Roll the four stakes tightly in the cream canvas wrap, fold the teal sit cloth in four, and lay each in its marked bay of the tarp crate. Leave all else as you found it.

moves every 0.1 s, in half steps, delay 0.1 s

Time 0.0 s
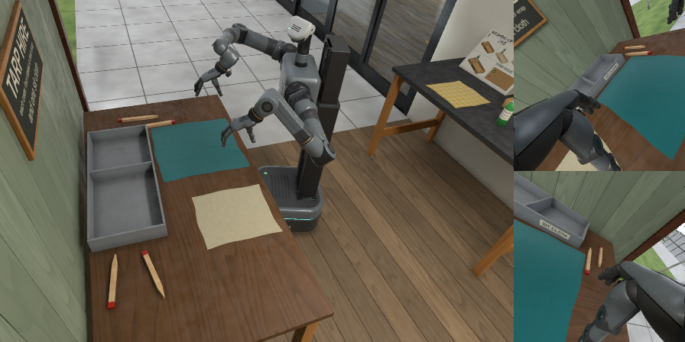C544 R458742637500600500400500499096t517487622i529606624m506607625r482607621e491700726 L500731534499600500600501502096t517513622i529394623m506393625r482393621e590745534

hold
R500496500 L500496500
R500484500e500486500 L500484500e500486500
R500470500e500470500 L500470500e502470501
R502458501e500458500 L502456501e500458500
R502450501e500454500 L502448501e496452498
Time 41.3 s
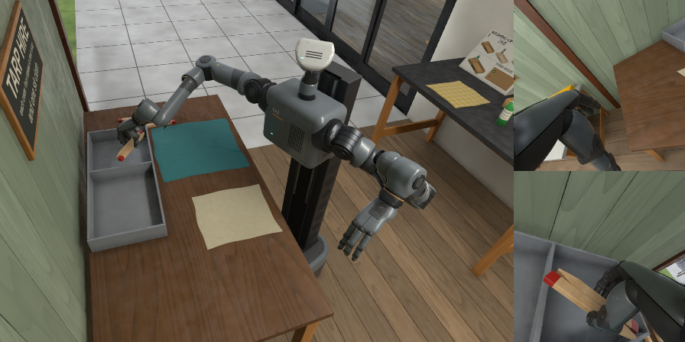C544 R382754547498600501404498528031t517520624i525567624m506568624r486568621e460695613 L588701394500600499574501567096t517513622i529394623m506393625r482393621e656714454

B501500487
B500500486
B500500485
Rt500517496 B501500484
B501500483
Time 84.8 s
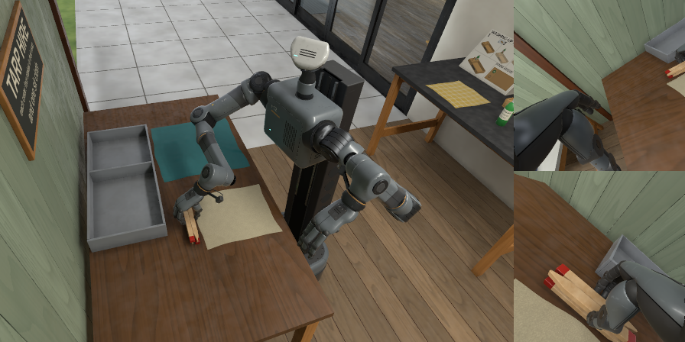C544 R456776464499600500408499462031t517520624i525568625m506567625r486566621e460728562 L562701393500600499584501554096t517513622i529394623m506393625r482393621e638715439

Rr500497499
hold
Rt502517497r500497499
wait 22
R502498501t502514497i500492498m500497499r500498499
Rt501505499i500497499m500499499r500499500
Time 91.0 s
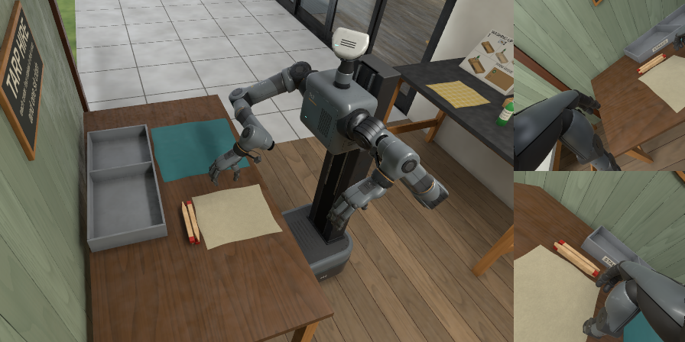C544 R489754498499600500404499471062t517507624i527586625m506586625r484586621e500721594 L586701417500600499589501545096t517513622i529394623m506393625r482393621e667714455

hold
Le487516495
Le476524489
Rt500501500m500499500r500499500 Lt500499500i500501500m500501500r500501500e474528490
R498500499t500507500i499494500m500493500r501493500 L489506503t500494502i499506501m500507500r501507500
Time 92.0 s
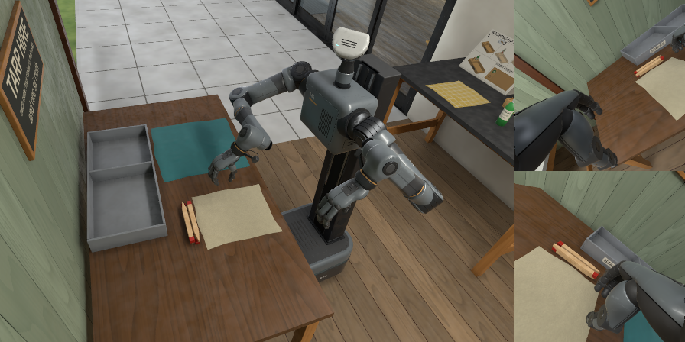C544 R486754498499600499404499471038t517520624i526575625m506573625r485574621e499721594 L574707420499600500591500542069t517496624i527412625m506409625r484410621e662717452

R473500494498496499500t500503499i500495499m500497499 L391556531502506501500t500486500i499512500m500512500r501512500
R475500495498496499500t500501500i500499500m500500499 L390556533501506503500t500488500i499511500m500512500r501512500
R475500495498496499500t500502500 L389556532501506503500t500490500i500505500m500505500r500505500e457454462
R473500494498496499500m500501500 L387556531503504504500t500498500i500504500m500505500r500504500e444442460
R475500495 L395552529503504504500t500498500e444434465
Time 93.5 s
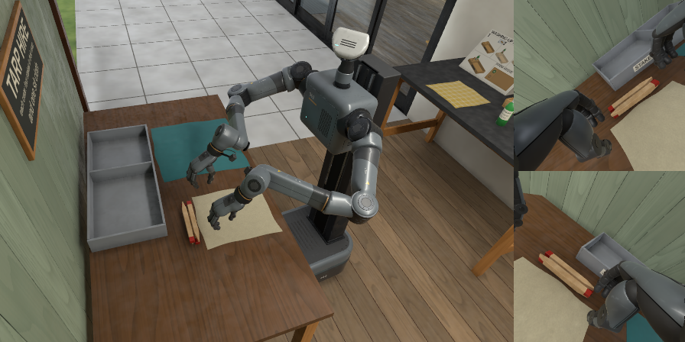C544 R466754492502600495408500461034t517522624i526572625m506572624r485572621e498718595 L488750445499600506596499528034t517479623i526428625m506428625r485427621e604717437

R501512473 L447532539501502503500
R506510476 L470518529
R505504487 L489508517
hold
hold
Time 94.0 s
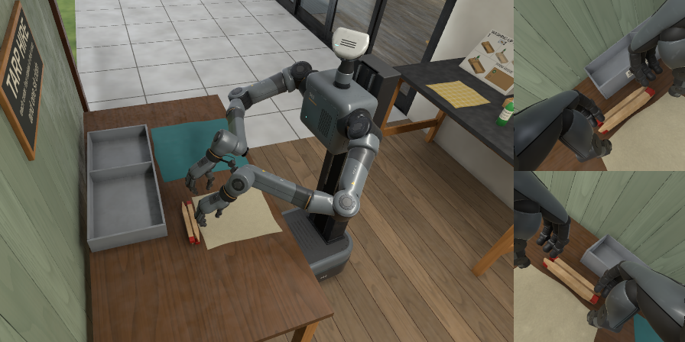C544 R466757487503600494408500461034t517522624i526572625m506572624r485572621e499718589 L478756452498600506596500527034t517479623i526428625m506428625r485427621e591722442

R500500500
hold
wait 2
R502512501 L502512501
R501530503 L501528503
R503552504 L501552503
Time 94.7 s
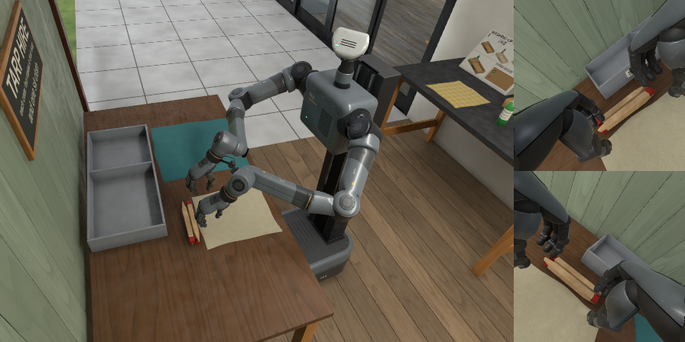C544 R466758487502600494408500461034t517522624i526572625m506572624r485572621e499718589 L478758452498600506596500527034t517479623i526428625m506428625r485427621e592723442

R504566502 L501568503
R504570502e510522503 L501570503
R503562504 L502560501
R503546504 L502548501499502502500
R502536501 L502536501
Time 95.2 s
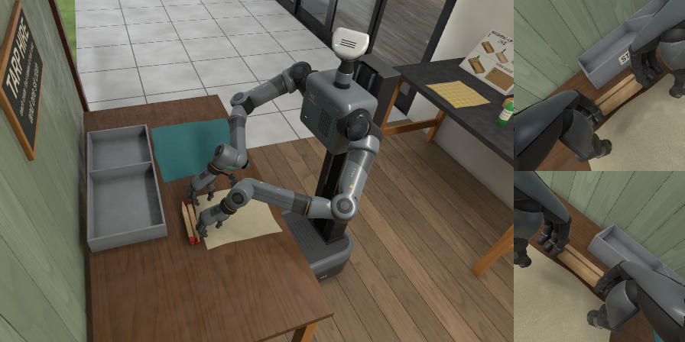C544 R467775487503600494408500461034t517522624i526572625m506572624r485572621e502724590 L478775453498600506596500526034t517479623i526428625m506428625r485427621e593729445

R500524500 L502524501
R500514500 L500514500
R500506500 L500508500
hold
hold
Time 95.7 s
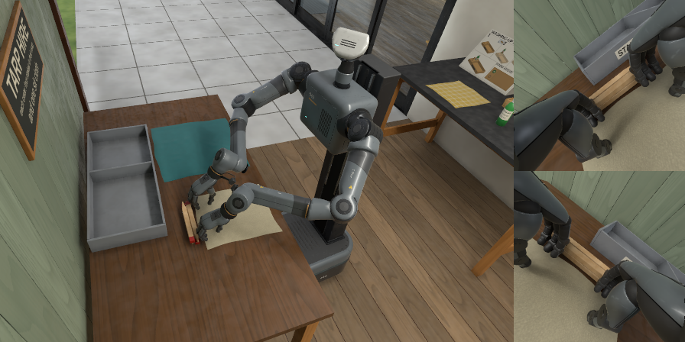C544 R467780487503600494408500461034t517522624i526572625m506572624r485572621e503727590 L478780453498600506597501526034t517479623i526428625m506428625r485427621e593731446

hold
R500502500
R500504500 L499504502
R500508500 L499506502
R500508500m500500501 L500508500
R500508500 L500508500
R500508500 L502510501
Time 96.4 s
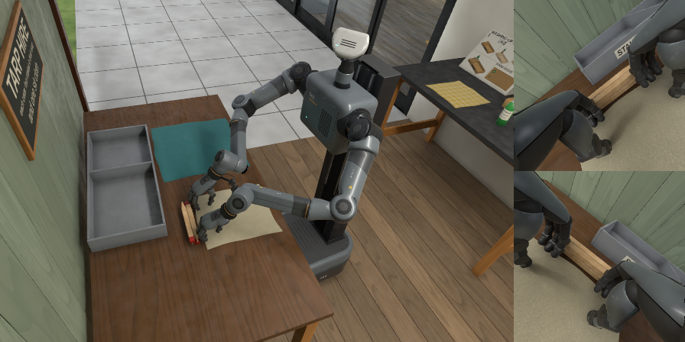C544 R467781487502600494408500461034t517522624i526572625m506572624r485572621e503727589 L478780453498600506597501526034t517479623i526428625m506429624r485427621e593732447

R500510500500500500500
Lm500499501
R502510501 L500510500
hold
Rm500501501
R500510500t500505500i499494500m500495500r500495500 Lt500496500i499506500m500504501r500505500
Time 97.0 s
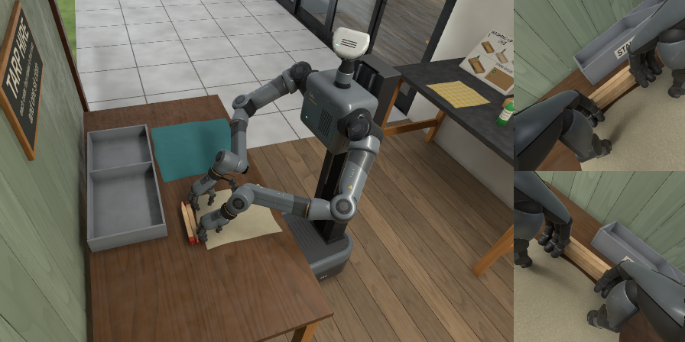C544 R467781487501600494408499461033t517522624i526572625m506572624r485572621e503728589 L478781453497600505597502526033t517478623i526428625m506429624r485427621e593732447

R500510500500502500500
Rt500505500i499494500r500495500 Lt500496500i499506500m500505500r500505500
R500512500t500505500i499494500m500495500r500495500 Lt500496500i499506500m500505500r500505500
Rt500505500i499494500r500495500 Lt500496500i499506500m500504500r500505500
R497510501t500505499i499493499m500495500r500495500 Lt500496500i499506499m500504500r500505500
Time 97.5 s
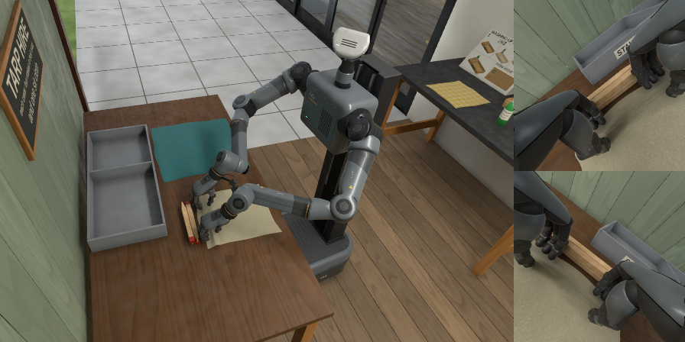C544 R468781487501600494408499461022t516526624i525564625m506565624r486565621e504728589 L478781453497600506597501526022t517474624i525437625m506435624r486435621e593732447

Rt501506499i499493499m500495500r500495500 L499512497t500496500i499506500m500504501r500505500
Rt500506500i499494500m500495500r500495500 Lt500495500i499505500m500504501r500505500
Rt500504500m500496500r500495500 Lt500495500i500505500m500504500r500506500
R498512499t500504500i500495500m500496500r500494500 L501510498t500495500i499506500m500504501r501506500
Rt500505500i499494500m500496501r500494500 Lt500494500i499506500m500504501r501506500
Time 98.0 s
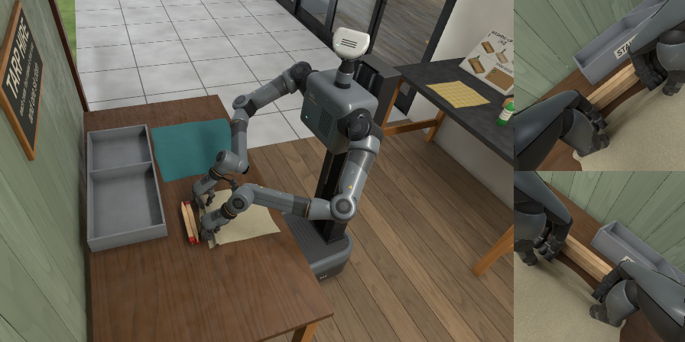C544 R467781487501600494408499461008t517532624i524555625m506558624r487557621e504728589 L478781453497600506597501526009t517469624i524445625m506442624r487443621e593732447

R497510501t500506500i499494499m500496500r501494500 Lt500494500i499507499m500504501r501506500
Rt501506500i500495499m500496500r501494500 L498512499t500494499m500505500r501506500
Rt500506500m500495500r500495500 Lt500494500m500505500r500505499
Rt500502499 L501512498t500498499m500505500
Rm500495500 Lt501491497i500504498m500501499
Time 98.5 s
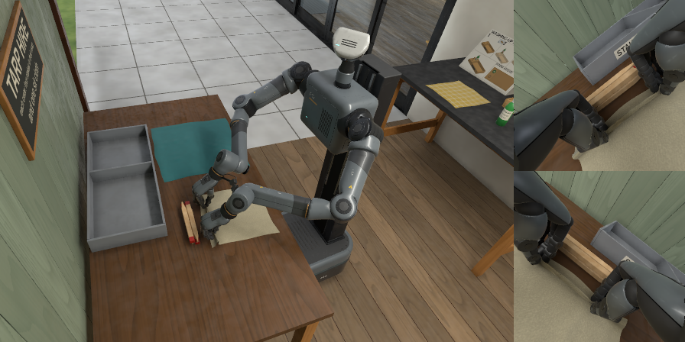C544 R468781487501600493408499461000t516536625i524551625m506551625r487548621e504728589 L478780453497600506597501526000t516464624i524450625m506450625r487452621e593732447

Rt502518494i499490496m500497498 Lt503475490i499514494m500505497
R497512501t504533486i499483492m500494496 Lt506462481i498522489m500509494
Rt507544477i498476487m500491494 Lt507459478i498525487m500511494
L499510497
Lt507460478
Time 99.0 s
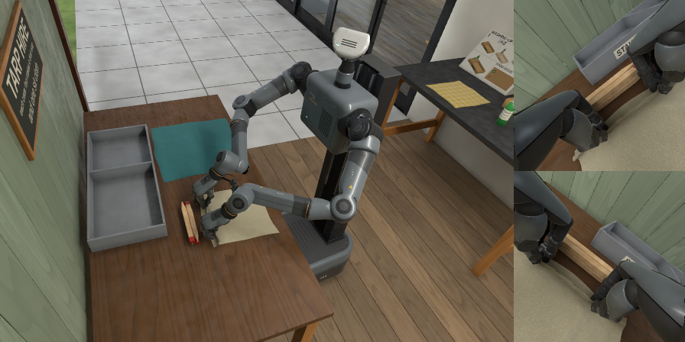C544 R468781487501600493408499461000t516538624i524551625m506549624r487548621e504728589 L478781453497600506597501526000t516462624i524450625m506450624r487452621e593732447

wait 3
R497504501 L500502496
R497496501 L500494496
R496480500 L497480496
R496464500m500490494 L496464498
R493456501 L495456497
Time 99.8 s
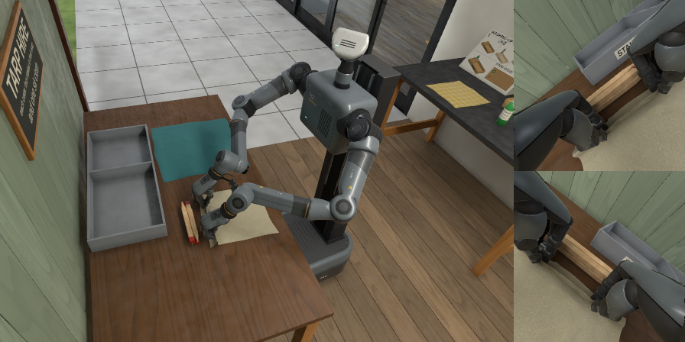C544 R467779487501600494408499461000t516539624i524551625m506549624r487548621e503727589 L478779453498600506597501526000t516461623i524450625m506450624r487452621e593731446

R488456498 L489456494
R479456493 L481458489500502500500
R474460490503502499500 L474460486
R466470488 L466468483
R459482487e495476479 L461482483
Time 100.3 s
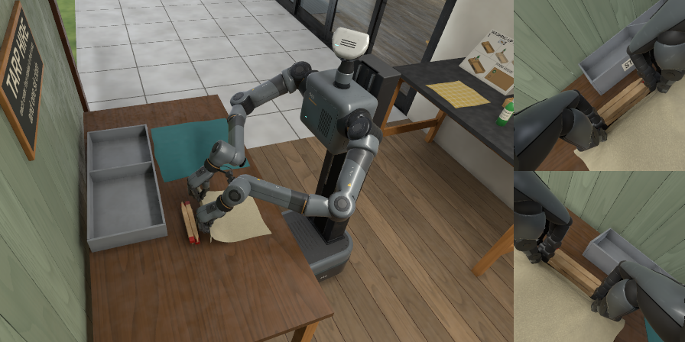C544 R463768486501600494408499462000t516539624i524551625m506549624r487548621e501722587 L474767451498600506597501525000t516461623i524450625m506450624r487452621e589727445

R452494487 L455494482
R449502485 L451502482
R450506486 L452506480
R455508487 L455508482497500501500
R467514493 L468514487
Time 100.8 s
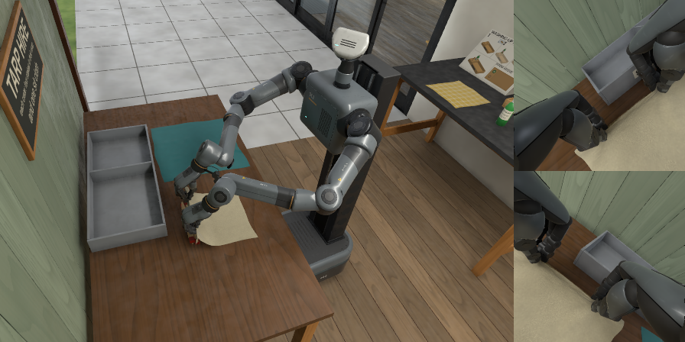C544 R451766481502600495407500462000t516539624i524551625m506549624r487548621e501718580 L462766447498600507597500525000t516461623i524450625m506450624r487452621e577723450

R481520497499500502500 L484520491
R496522500 L497522496
R505522503 L508520498
R509516505 L512516500
R506510506 L509508500
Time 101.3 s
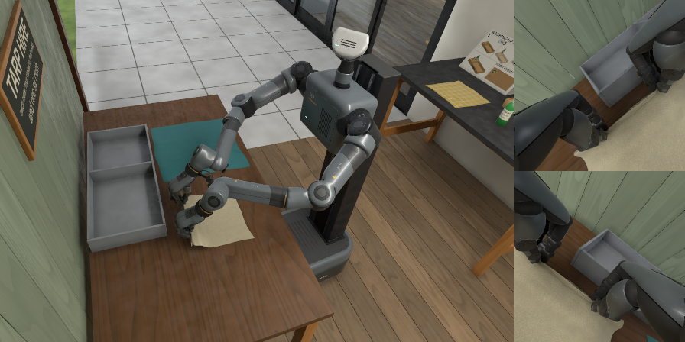C544 R447771480502600494407499462000t516539624i524551625m506549624r487548621e503718576 L458770446498600506597501525000t516461623i524450625m506450624r487452621e573723453

R504506505 L505506498
hold
hold
hold
R500500504t505535481i498478489m500494495r500503500 L504498497t506466482i498521489m500508495r500497501
Rt502512494i500498498m500509500r499511501 Lt503489495i500498500m500492500r499484502
